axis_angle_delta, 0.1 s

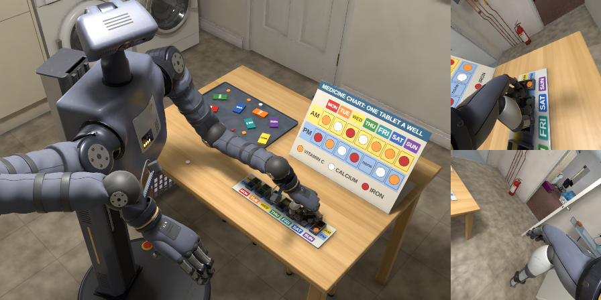R 383 -380 390, 0 0 -100, 100 0 0, 96, tips 15 -12 123, 21 106 124, 4 106 125, -13 107 122, -28 104 102. L 569 128 18, 0 0 -100, -100 -3 0, 12, tips 18 -28 107, 18 -66 108, 7 -43 71, -10 -41 63, -22 -40 56. Base. Camera 661 -912 1236, -24 70 -67, 95 33 0

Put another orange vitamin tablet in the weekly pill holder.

right position: 0.0 0.0 0.0
left gripper: 1.2; thumb: -0.1 0.0 0.0; index: 0.0 0.0 0.0; middle: 0.0 0.0 0.3; ring: 0.0 0.0 0.3; little: 0.1 0.1 0.4
